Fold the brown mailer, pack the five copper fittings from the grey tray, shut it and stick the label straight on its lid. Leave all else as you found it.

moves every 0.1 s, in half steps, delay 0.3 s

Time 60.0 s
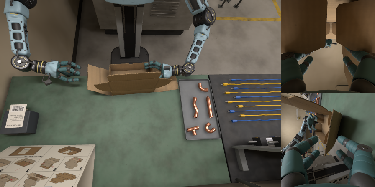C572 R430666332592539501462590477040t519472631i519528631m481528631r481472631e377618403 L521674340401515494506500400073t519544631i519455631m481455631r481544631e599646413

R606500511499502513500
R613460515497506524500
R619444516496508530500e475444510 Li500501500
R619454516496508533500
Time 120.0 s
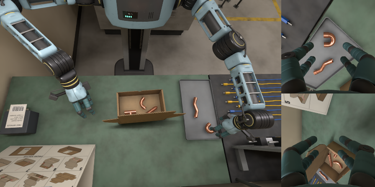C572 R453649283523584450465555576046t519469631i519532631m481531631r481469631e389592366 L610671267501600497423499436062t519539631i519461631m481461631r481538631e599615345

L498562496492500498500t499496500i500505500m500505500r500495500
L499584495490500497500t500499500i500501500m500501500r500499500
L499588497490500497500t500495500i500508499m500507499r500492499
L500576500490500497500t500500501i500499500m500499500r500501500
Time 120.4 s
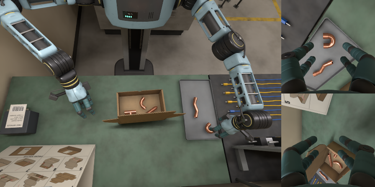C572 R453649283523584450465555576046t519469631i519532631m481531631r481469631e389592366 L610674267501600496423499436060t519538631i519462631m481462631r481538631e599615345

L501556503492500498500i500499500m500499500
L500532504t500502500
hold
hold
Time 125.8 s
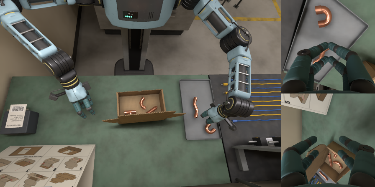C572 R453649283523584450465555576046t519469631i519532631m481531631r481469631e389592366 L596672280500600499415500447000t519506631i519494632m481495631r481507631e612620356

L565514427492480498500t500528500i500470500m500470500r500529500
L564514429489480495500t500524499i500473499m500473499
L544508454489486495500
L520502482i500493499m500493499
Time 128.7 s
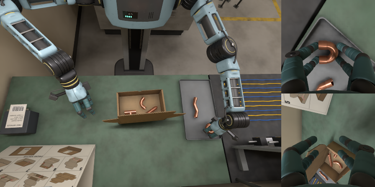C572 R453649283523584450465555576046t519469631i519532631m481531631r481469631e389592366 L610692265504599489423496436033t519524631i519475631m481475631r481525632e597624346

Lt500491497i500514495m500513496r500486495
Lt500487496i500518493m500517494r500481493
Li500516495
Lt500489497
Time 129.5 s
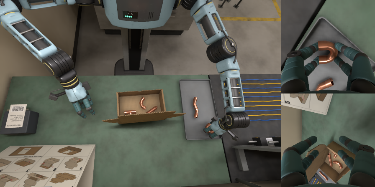C572 R453649283523584450465555576046t519469631i519532631m481531631r481469631e389592366 L610692265503599490423496436027t519521630i519478631m481478630r481522631e597624346

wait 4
L500490504
L497446505506500501500
L490400513511504505500
L466394536516510505500r500488496
L440416564514518504500t500495499i500508497m500508498r500493498
L421446588512524503500t500502503i500496504m500495505r500505505
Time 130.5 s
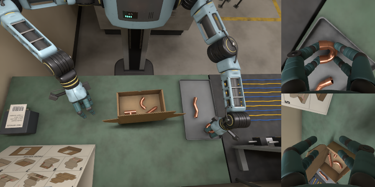C572 R453649283523584450465555576046t519469631i519532631m481531631r481469631e389592366 L610689265503599491423496436019t519517629i519482630m481480630r481518630e598623346

L440472571508520502500i500495505m500495505
L468490541t500502503i500495505m500497504r500504504
Lt500498501i500500502m500501502r500499502
Lt500496501i500503501m500503501r500497501
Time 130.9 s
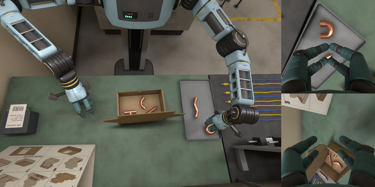C572 R453649283523584450465555576046t519469631i519532631m481531631r481469631e389592366 L601673274501600498418500443000t519510628i519494626m481492627r481507627e608619352

Lt500496500i500504500m500504500r500496500
Lt500495500i500505500m500505500r500495500
Lt500495500i500504500m500505500r500495500
Lt500496499i500506498m500506498r500494498
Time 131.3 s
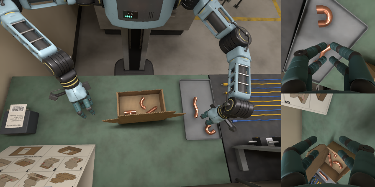C572 R453649283523584450465555576046t519469631i519532631m481531631r481469631e389592366 L597672279500600500415500447004t519511631i519490631m481490631r481510631e611619355

Lt500492496i500513494m500513494r500488494
Lt500496498i500507497m500507497r500494497
hold
Lm500506498r500495498
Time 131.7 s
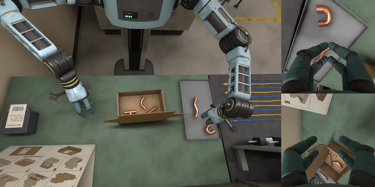C572 R453649283523584450465555576046t519469631i519532631m481531631r481469631e389592366 L597672279500600500415500447000t519506631i519494631m481494631r481506631e611619355

L516502486500496500500t500501500i500501499m500501499r500499499
L541506459500488500500t500515501i500486501m500486501r500514501
L561510439494482499500t500526501i500471501m500472501r500529501
L569512429488478497500t500530500i500469500m500469500r500531500
L555510444487482494500i500477499
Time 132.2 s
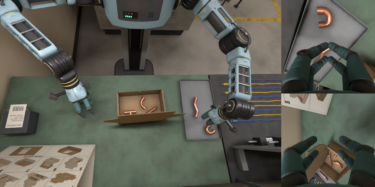C572 R453649283523584450465555576046t519469631i519532631m481531631r481469631e389592366 L598673277500600500416500446000t519507631i519494631m481493631r481507631e610619354

L532504470t500510499m500489499
Lm500496499
hold
hold
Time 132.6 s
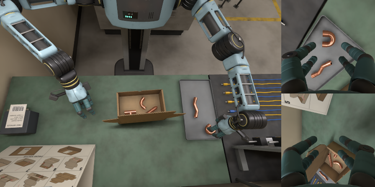C572 R453649283523584450465555576046t519469631i519532631m481531631r481469631e389592366 L609675266501600496423498437057t519538632i519464632m481464632r481536632e599617345

hold
hold
L497546501494510499500i500501500m500501500r500499500
L497590498489520495500t500493499i500512499m500511499r500488499
L498604499489520495500t500498500i500502500m500502500r500498500
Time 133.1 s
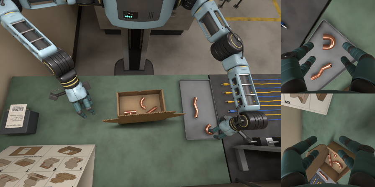C572 R453649283523584450465555576046t519469631i519532631m481531631r481469631e389592366 L610675265502600494423498436062t519539631i519461631m481462631r481539631e597616344

L500584500489512495500t500489499i500515498m500515498r500484498
L499550502t500501500i500497500m500496500r500504500
Li500496500m500496500r500504500
Lm500492501
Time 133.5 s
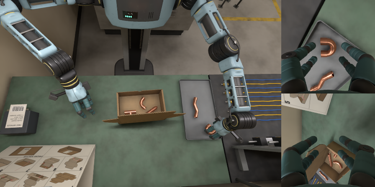C572 R453649283523584450465555576046t519469631i519532631m481531631r481469631e389592366 L609687264503599490418497443052t519535631i519467631m481467631r481533631e597622345

Lm500491501
L502508504m500491501
Lt500495500i500505500m500501501r500495500
L502500504m500503501
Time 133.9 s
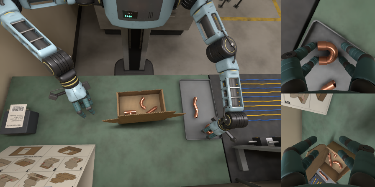C572 R453649283523584450465555576046t519469631i519532631m481531631r481469631e389592366 L609692264505599487417497445054t519535631i519465631m481469630r481535631e597624346

L502494504
Lt500496500i500505500r500495500
L500494504t500495499i500507499m500506499r500493499
Lt500485496i500522494m500522494r500478494
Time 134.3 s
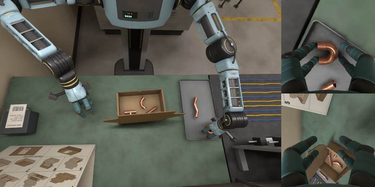C572 R453649283523584450465555576046t519469631i519532631m481531631r481469631e389592366 L609693264505599487417497445049t519532631i519467631m481470630r481533631e597624346

L499496506t500499500i500501500m500501500r500499500
L496500514505500503500m500495501
L495502523510500503500t500506502i500492502m500492502r500506502
L494502529514500504500
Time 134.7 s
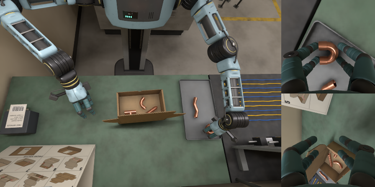C572 R453649283523584450465555576046t519469631i519532631m481531631r481469631e389592366 L610692264504599487417496445034t519525630i519475630m481477630r481525630e599624347

L494502534516500505500i500498501m500498501r500502501
L493502535514500504500t499500500
L494502534511500505500i500501500
L494500525508500502500t500499500r500499500
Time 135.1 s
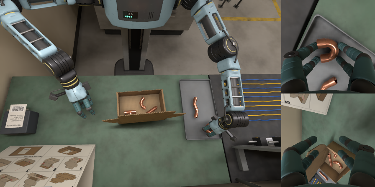C572 R453649283523584450465555576046t519469631i519532631m481531631r481469631e389592366 L609692267503600491417498445040t519528631i519472631m481472631r481528631e599624347

hold
L499498506
hold
hold
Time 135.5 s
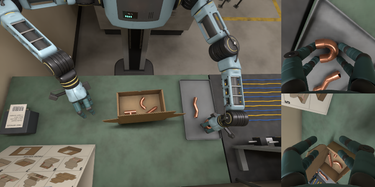C572 R453649283523584450465555576046t519469631i519532631m481531631r481469631e389592366 L608693272500600499417500445041t518529631i519471631m481472631r481529632e601625348

Lt500495500i500505500m500506500r500494500
hold
Lt499500500i500501500m500506500r500494500
Lt500502500i500499500m500506500r500494500
Lm500503500r500499500
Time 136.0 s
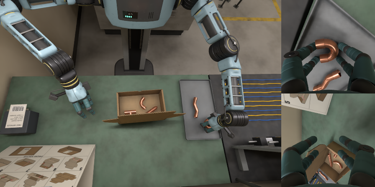C572 R453649283523584450465555576046t519469631i519532631m481531631r481469631e389592366 L608693272500600500417500445039t519528631i519472631m481472632r481527632e601625348

Lt500494499i500508499m500507498r500492498
Lt500489497i500515496m500512495r500486495
Lt500487496i500519494m500517493r500482493
Lt500492498i500513497m500510497r500487496
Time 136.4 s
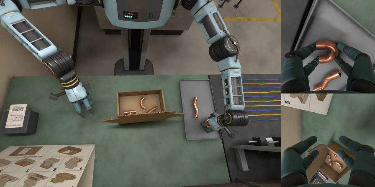C572 R453649283523584450465555576046t519469631i519532631m481531631r481469631e389592366 L608693272500600500417500445038t519527631i519473631m481478632r481523632e601625348

Li500511497
Lm500508498r500488496
hold
hold
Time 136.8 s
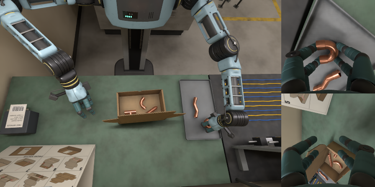C572 R453649283523584450465555576046t519469631i519532631m481531631r481469631e389592366 L608693272500600500417500445031t519524631i519476631m481481630r481521631e601625348

hold
L497468505
L494414510
L472384530500506500500
L436398562500516500500t500491498i500512497m500509497r500486495
L405428590502526501500t500490497i500514496m500511497r500484494
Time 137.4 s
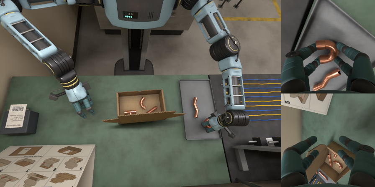C572 R453649283523584450465555576046t519469631i519532631m481531631r481469631e389592366 L607690272500600499417500445032t519524631i519476631m481481630r481522631e601624349

L388454607502530501500t500489497i500516495m500512496r500483494
L380468609503530502500
L371476604503530502500
L361480589503528502500
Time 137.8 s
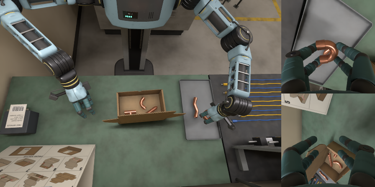C572 R453649283523584450465555576046t519469631i519532631m481531631r481469631e389592366 L596673283501600498411500454031t519524631i519476631m481481630r481521631e614620357

L351484571503526502500
L345488551503522502500
L339490530503518502500
L335492514503514502500
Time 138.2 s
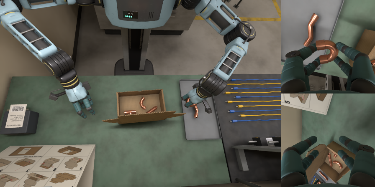C572 R453649283523584450465555576046t519469631i519532631m481531631r481469631e389592366 L572669301501600498405501470031t519523631i519477630m481481630r481521631e618620363

L334494504502512501500
L333496497501512503500
L334496495499510502500
L339508495499510502500
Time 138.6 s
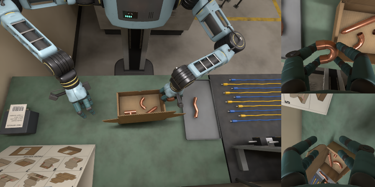C572 R453649283523584450465555576046t519469631i519532631m481531631r481469631e389592366 L543667306501600500402501481031t519523631i519477630m481481630r481521631e607623352

L348530496499510502500
L376566497
L412606498
L452620499
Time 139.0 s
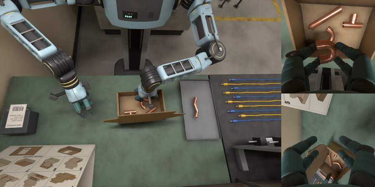C572 R453649283523584450465555576046t519469631i519532631m481531631r481469631e389592366 L514668304501600501401501487031t519524631i519477630m481481630r481521631e583623340

L479606499
L496572500
L501538503
hold
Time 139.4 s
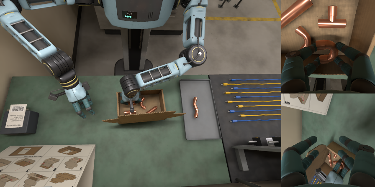C572 R453649283523584450465555576046t519469631i519532631m481531631r481469631e389592366 L498686304501600501401501489031t519524631i519477630m481481630r481521631e566628339

Lt499491497i501513497m501509498r501485495
Lt499492498i501510498m501506499r501488496
Li501510498m501506499r501488496
Li501510498m501506499r501488496
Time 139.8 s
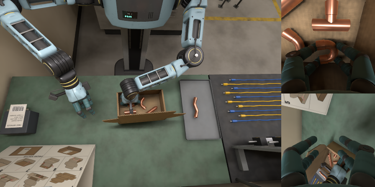C572 R453649283523584450465555576046t519469631i519532631m481531631r481469631e389592366 L498693304500600500401500489031t519524631i519477630m481481630r481521631e564632340

Li501511498m501507499r501488496
L504500500
L505500499i501511497m501507498r501488496
hold
Li501510497m501506498r501488496
hold
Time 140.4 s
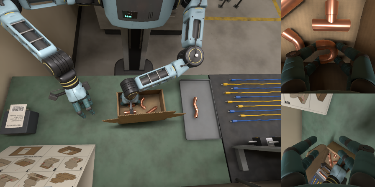C572 R453649283523584450465555576046t519469631i519532631m481531631r481469631e389592366 L498693303500600500401500489031t519524631i519476631m481481631r481521631e565632340

hold
Lt500496499i501505499m501503499r501494498
Lt500501500i500500501m500501500r500501500
Lt500502500i500498500m500498500r500502500
Lt500504500i500496500m500496500r500504500
Lt500509500i500490500m500486500r500511500
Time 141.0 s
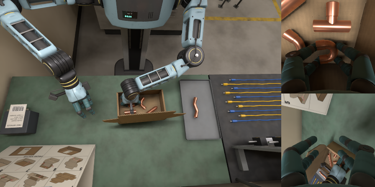C572 R453649283523584450465555576046t519469631i519532631m481531631r481469631e389592366 L498693303500600500401500489032t519524631i519476630m481481630r481521631e565632340

L501500503t499510500i500489500m500484500r500513499
Lt499505500i500492500m500489500r500509499
Li500498500m500495501r500503500
L505468503t500499500i500501500
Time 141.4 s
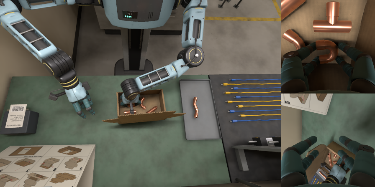C572 R453649283523584450465555576046t519469631i519532631m481531631r481469631e389592366 L498693303500600500401500489044t519531631i519470631m481474630r481528631e565632340

L512416503
L532376505m500501500e536460487
L560366506
L594392508
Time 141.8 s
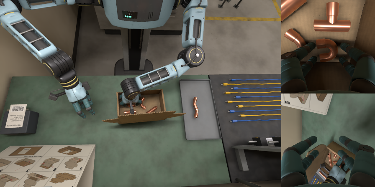C572 R453649283523584450465555576046t519469631i519532631m481531631r481469631e389592366 L498690303500600500401500489052t518534631i519465631m481466631r481534631e565632340

L629434508
L651472510
L663492510501498498500
L664500511
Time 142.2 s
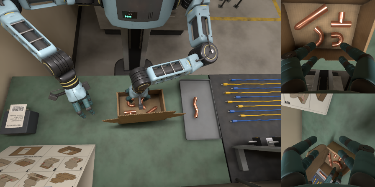C572 R453649283523584450465555576046t519469631i519532631m481531631r481469631e389592366 L510669304499600499401499490051t519534631i519466631m481466631r481534631e576625339

L664502511
L663502510503498499500
L665502507503496499500
L664506497
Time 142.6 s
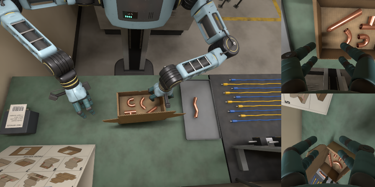C572 R453649283523584450465555576046t519469631i519532631m481531631r481469631e389592366 L538667305499600498401499489051t519534631i519466631m481467631r481534631e599623347

L660510483501496498500
L655514465501494498500
L651518452501492498500
L620516456499494497500
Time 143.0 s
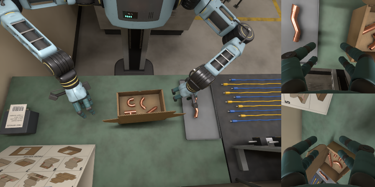C572 R453649283523584450465555576046t519469631i519532631m481531631r481469631e389592366 L568668305499600499401499487051t519534631i519466631m481467631r481534631e617621361

L571510473
hold
hold
hold
